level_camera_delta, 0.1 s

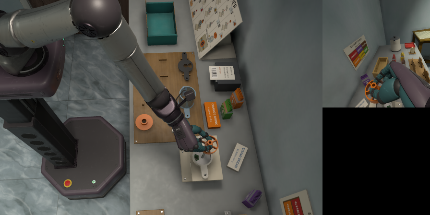R 168 877 296, 76 65 2, 3 -1 -100, 4, tips 16 32 124, 16 58 126, 7 45 63, -10 43 55, -22 42 51. Base. Camera 1163, 1 90 44, 100 -1 0

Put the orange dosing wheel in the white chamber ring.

R500522501500500500496t501515495i503485495m500499501r500499500l501500500 B500500500
